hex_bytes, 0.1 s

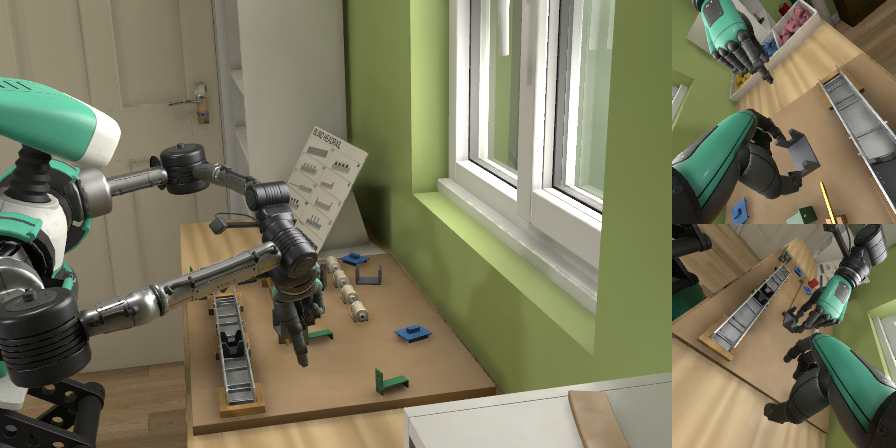R -78 546 1140, 16 99 3, -18 0 98, 44, tips 15 6 125, 15 87 125, 6 44 74, -10 40 66, -21 39 60. L -96 577 1324, 10 99 3, -34 0 94, 34, tips 15 -12 124, 15 -78 125, 6 -45 63, -10 -43 56, -22 -41 51. Base. Camera 686, -1 30 96, 100 4 0

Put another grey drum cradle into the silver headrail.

8008008008008008008A580080080080080080080080080080080080080080080091B7B17DD80A81486CCEE800800800800800800800800800800800800800800800800800800
